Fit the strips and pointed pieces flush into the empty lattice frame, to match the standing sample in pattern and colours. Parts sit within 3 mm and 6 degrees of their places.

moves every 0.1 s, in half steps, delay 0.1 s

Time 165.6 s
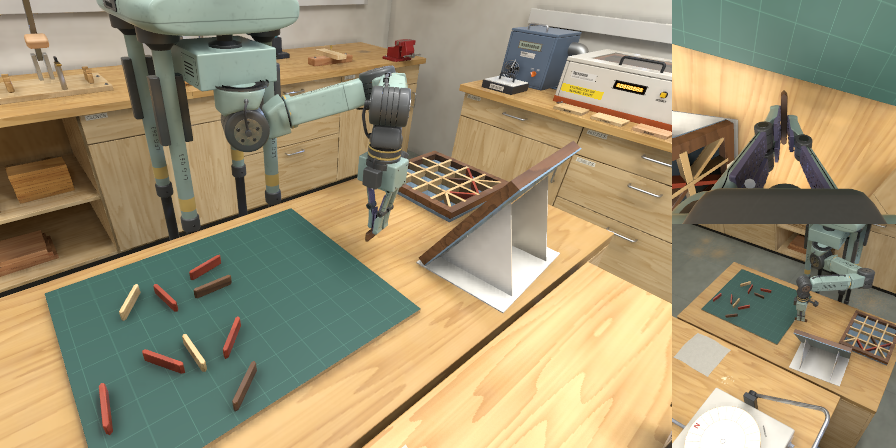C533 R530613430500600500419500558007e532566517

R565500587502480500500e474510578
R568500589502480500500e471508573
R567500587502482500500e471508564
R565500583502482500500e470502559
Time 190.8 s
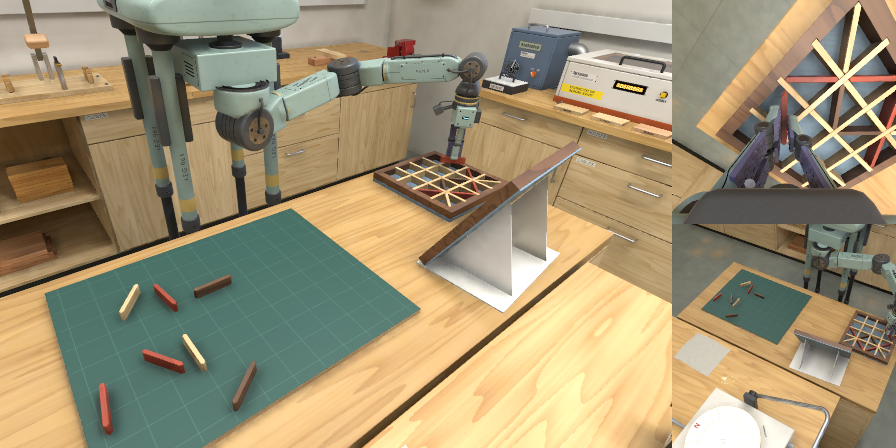C533 R595616532500600500491500400007e510571558

hold
hold
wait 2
R500504500
R500508500
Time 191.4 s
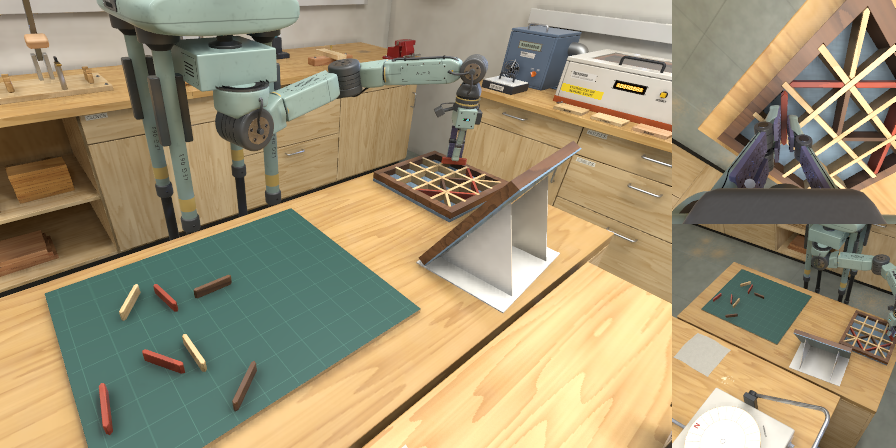C533 R596617533500600500491500400007e510571558

R500510500
R500510500
R500510500
R500510500
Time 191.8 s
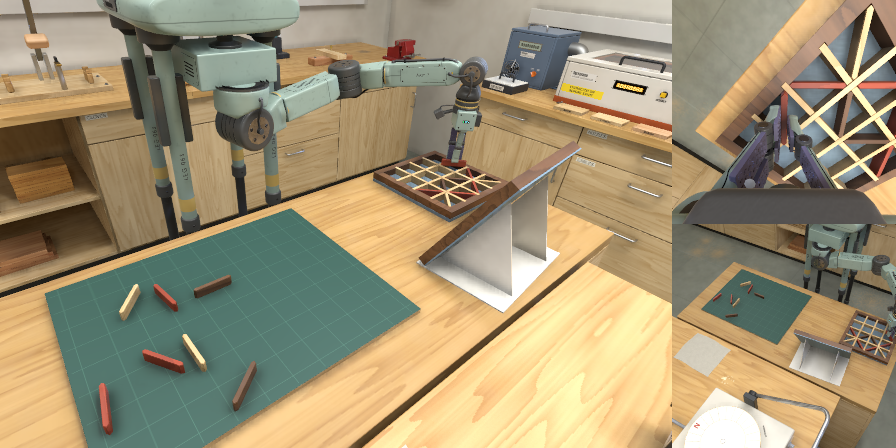C533 R596619533500600500491500400007e510572558

R500510498
R500510498
R500510498
R500512498
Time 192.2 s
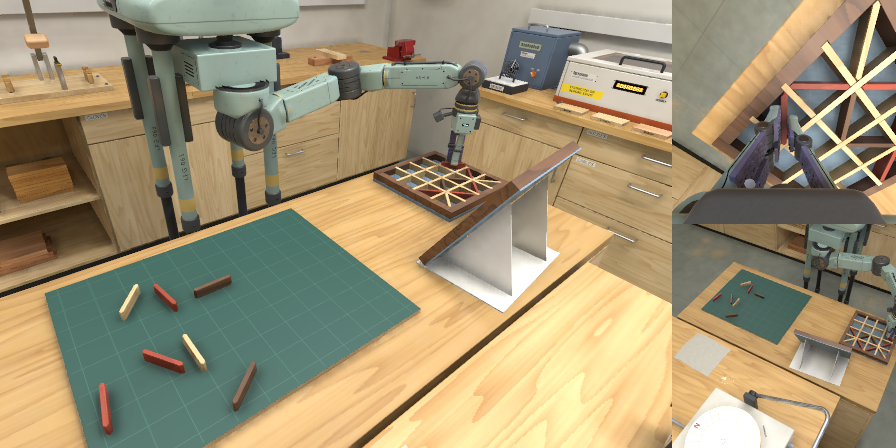C533 R596621533500600500491500400007e510573558

R500512498
R500510498
R500506500
hold
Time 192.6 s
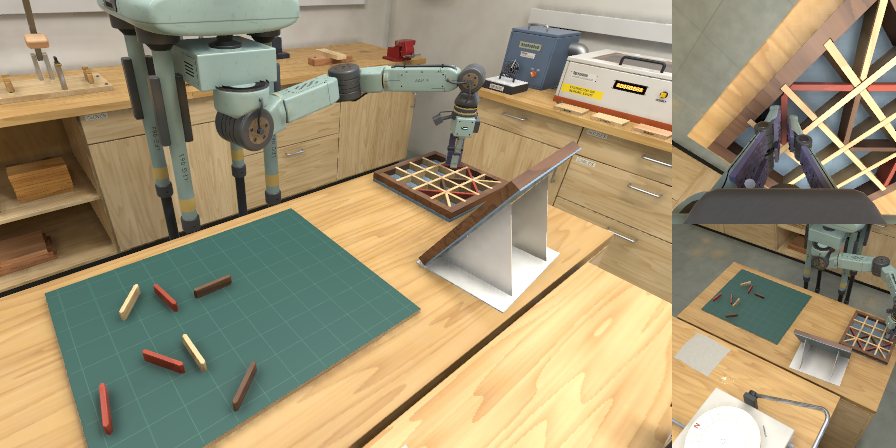C533 R596623532500600500491500400007e510575559

hold
R500500498500500500510
R500500498500500500505
hold
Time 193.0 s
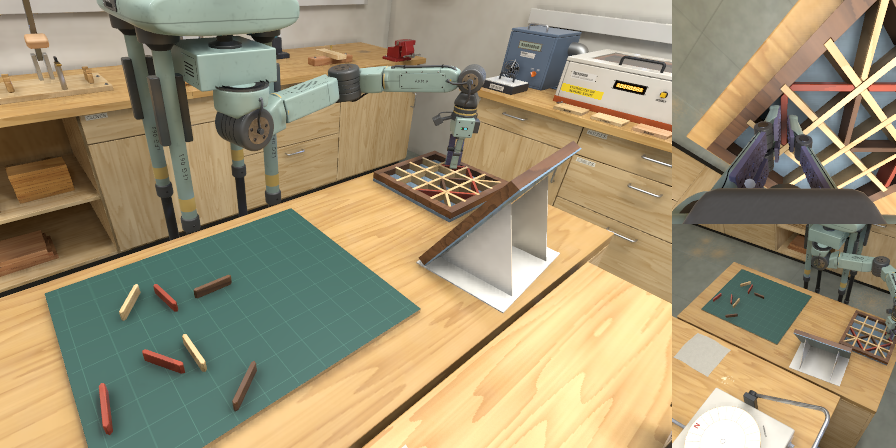C533 R596623532500600500491500400009e510575559

R500502502
hold
R500498502
R500494500
R500488500
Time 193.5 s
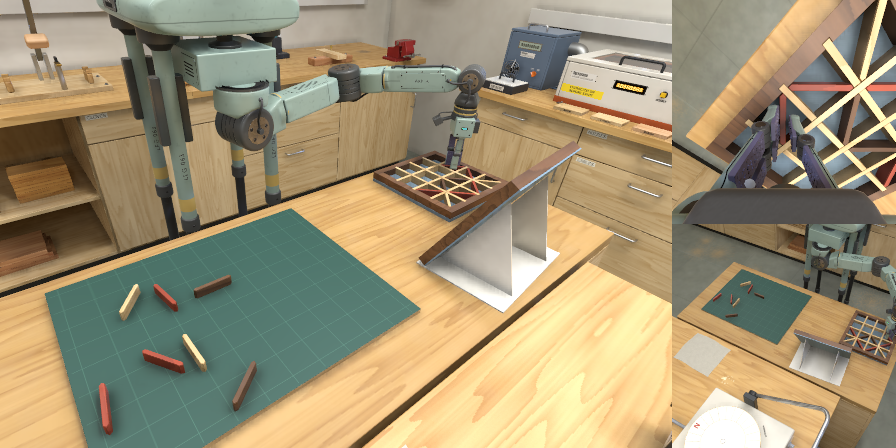C533 R596623532500600500491500400012e510575559

R500480500500500500503e501484496
R495474493500502500500e496480499
R484468483500506500500
R463470464500516500500
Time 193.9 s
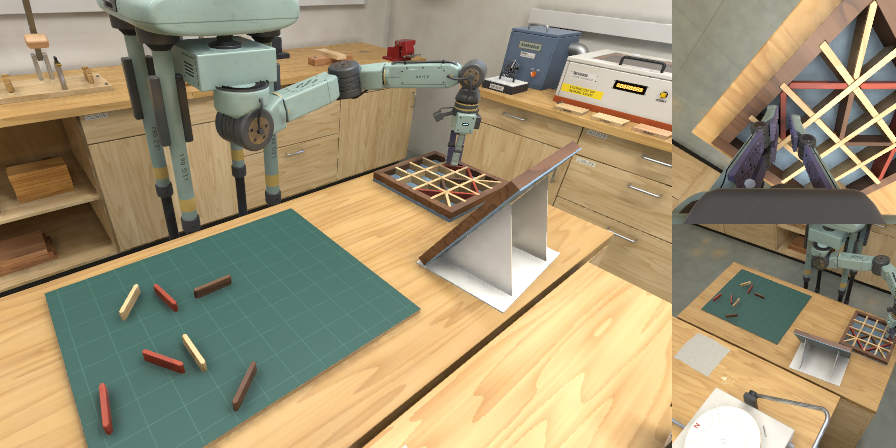C533 R595620532500600500491500400015e510572558

R441476446500528500500
R426488431500534500500e472490524
R421496425500536502500e473492521
R418500422498538502500e481498516
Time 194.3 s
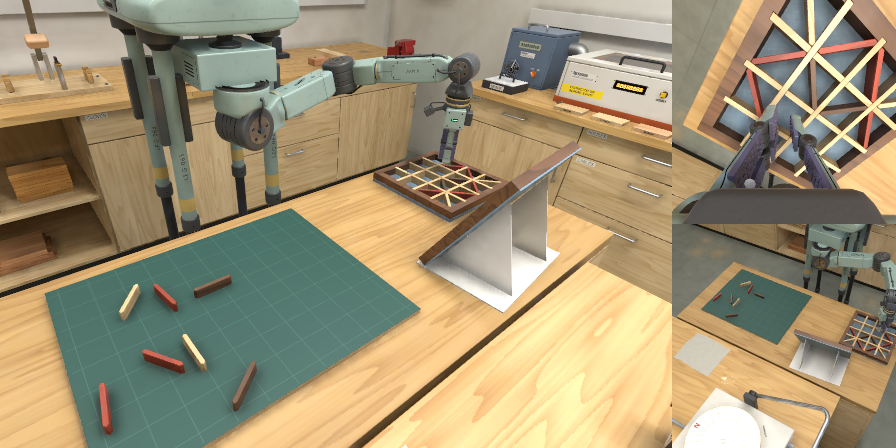C533 R584615521501600501474501403015e505570562

R420500423498538502500e486504513
R418502422498538502500e491504508
R420500421498538502500e498502502
R420502421498538502500e504502497
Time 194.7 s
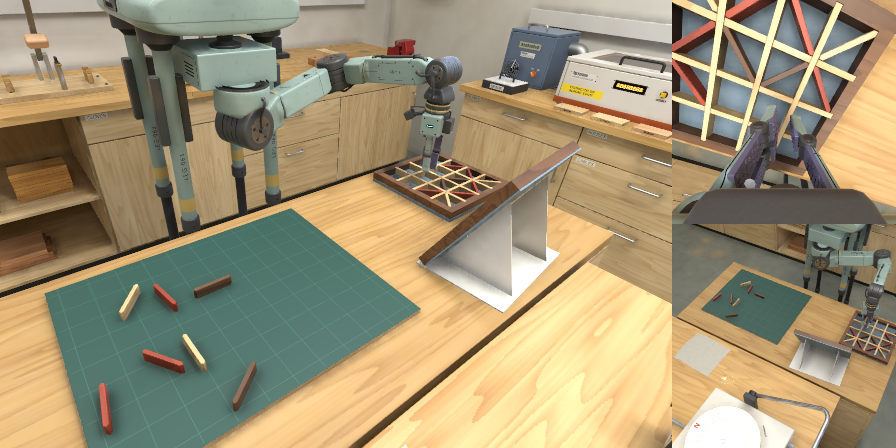C533 R568614505501600501449501414015e502570565

R420500421498538502500e507498495
R418502422498538502500
R420500423500538502500
R418500422500538502500e526498477
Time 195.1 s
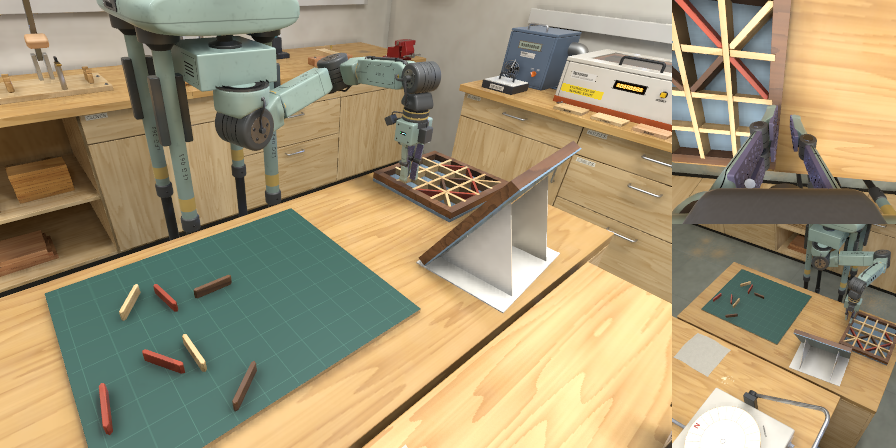C533 R551614489501600500428501431015e503569564

R418500422498538502500e529494470
R418500422498538502500e534494465
R420500423498538502500e539494458
R420500421498538500500e541488449
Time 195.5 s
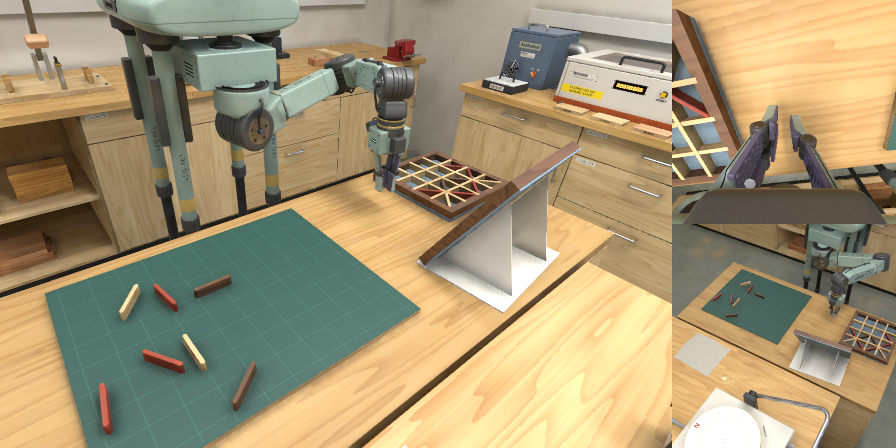C533 R532614470501600501410501457015e511568555

R420502421500536500500
R420500423500536502500
R418500424498538502500e546488422
R418500422498538502500e545484414
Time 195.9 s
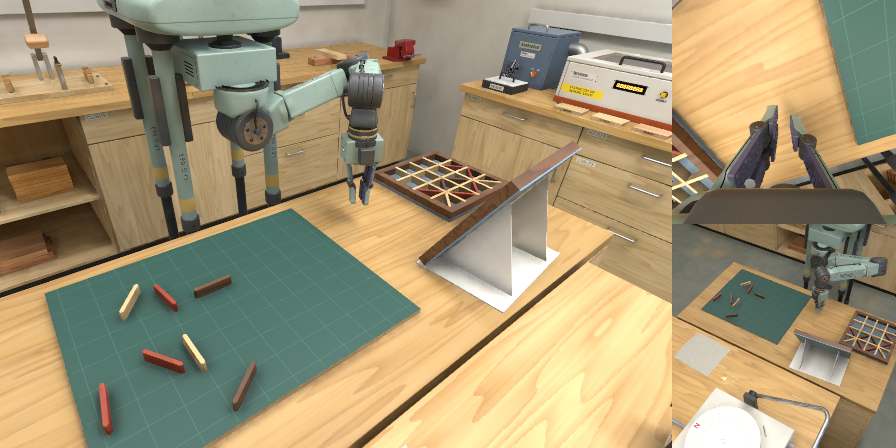C533 R517615456501600501402501479015e519565545

R418500422498538500500e543484402
R420500421500538502500e539482393
R420500421500538502500e532480388
R420500421498538500500e525484383
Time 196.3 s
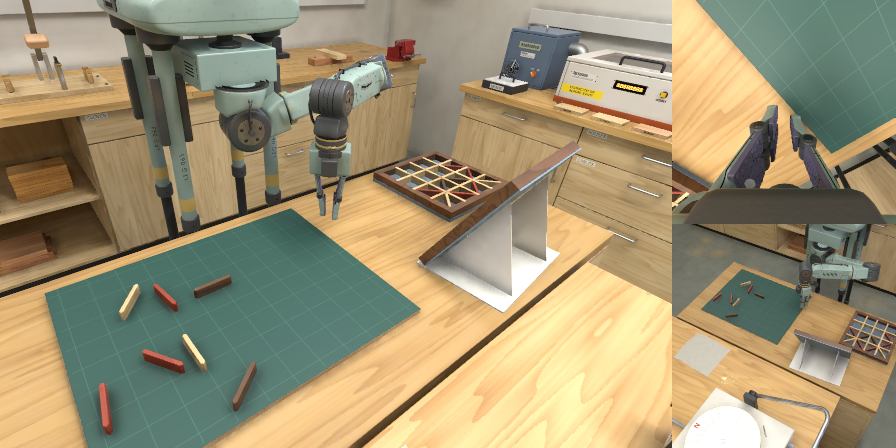C533 R500615440501600501400501506015e528561525

R418500424498536500500e516486381
R418500422498536502500e507488377
R420500421498538502500e496490372
R420500421498538500500e491492376
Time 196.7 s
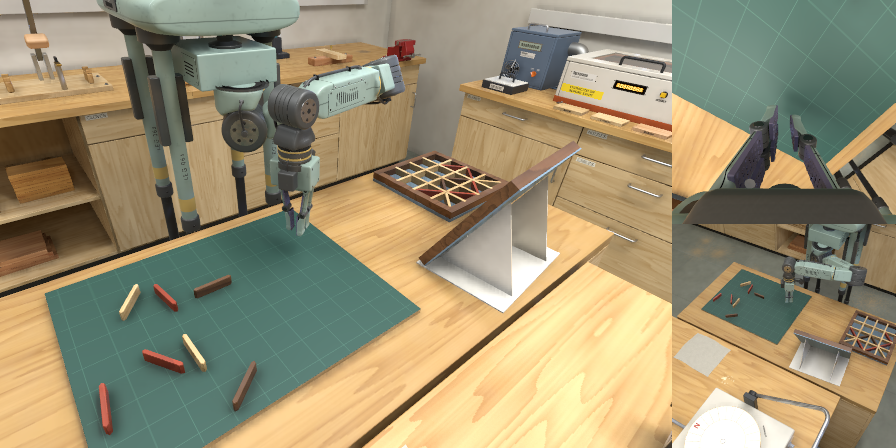C533 R484615424501600501405500533015e532557499

R420500423498538500500e481494377
R420498423498536500500e472496383
R418500422498538502500e464500385
R421502425498536502500e459504392
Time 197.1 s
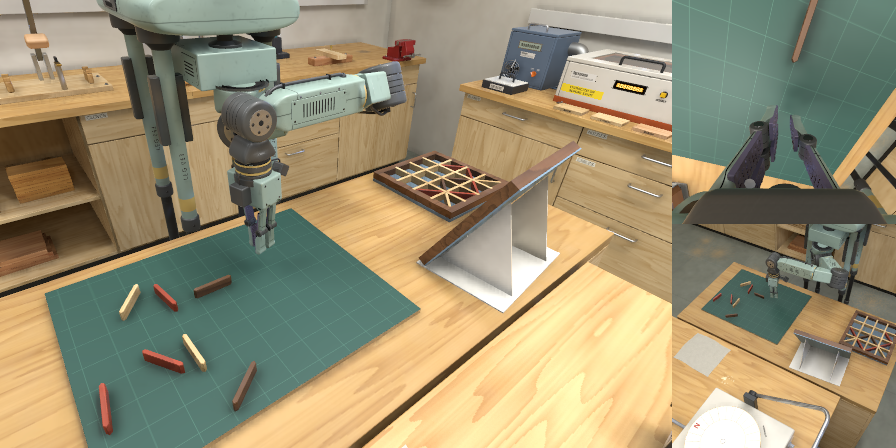C533 R465614405501600501420500560015e526556467

R428506430498534500500e457508400
R445512447498526500500e464510427
R462516462498518500500
R484512481498508500500
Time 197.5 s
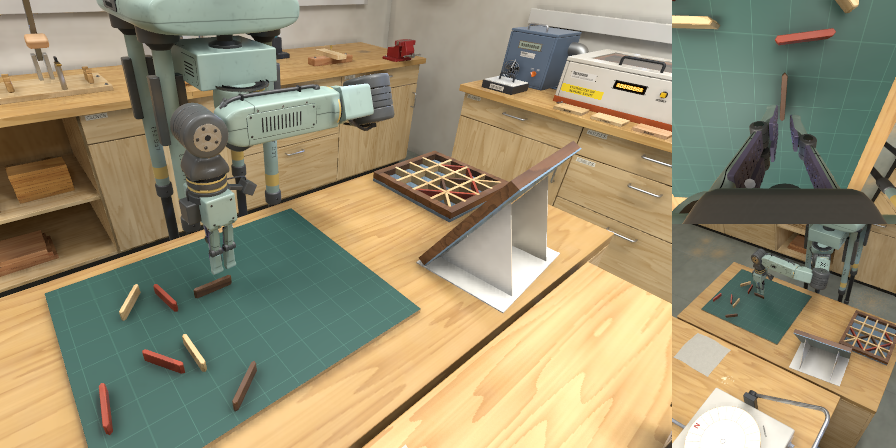C533 R452616393501600501434500575015e520557452

R495506493
hold
hold
R500514500
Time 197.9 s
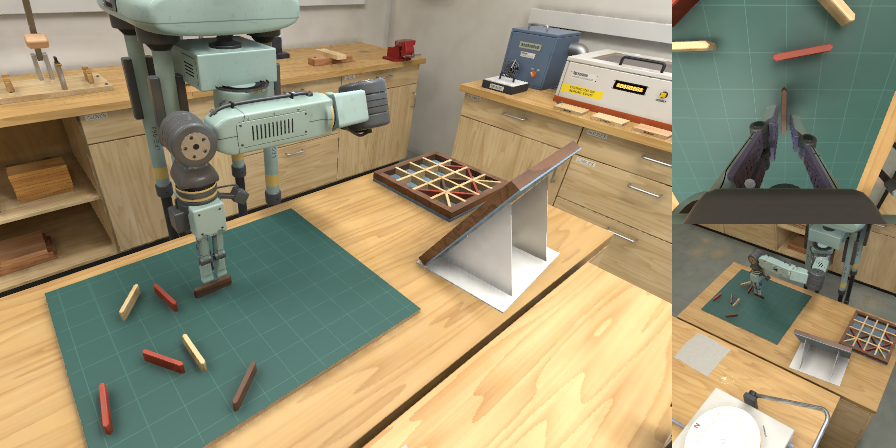C533 R450618390500600500437500578015e518558449

R500526500
R500530500
R500526500
R500516500
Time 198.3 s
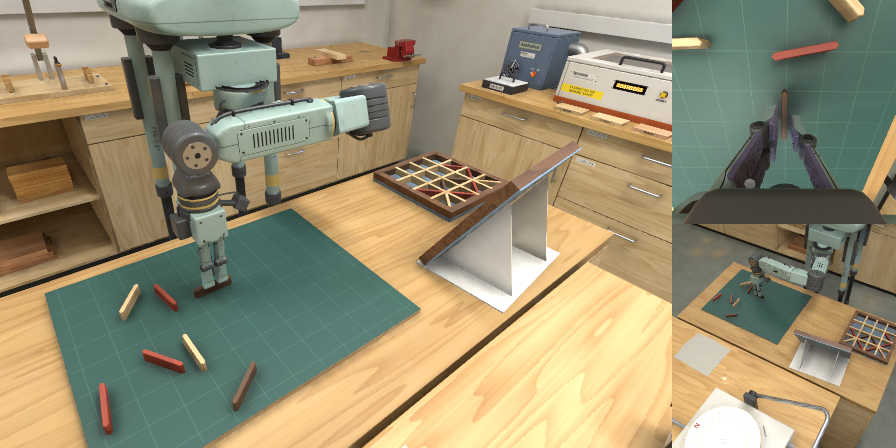C533 R450622390500600500437500578015e519560448

hold
R500502500
R500500502500500500485
hold
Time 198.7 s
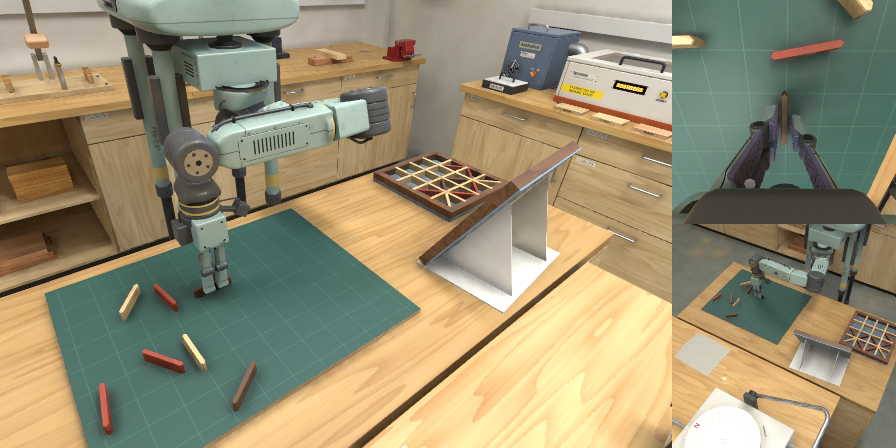C533 R450624390500600500437500578015e519561448

R500500500
hold
hold
hold
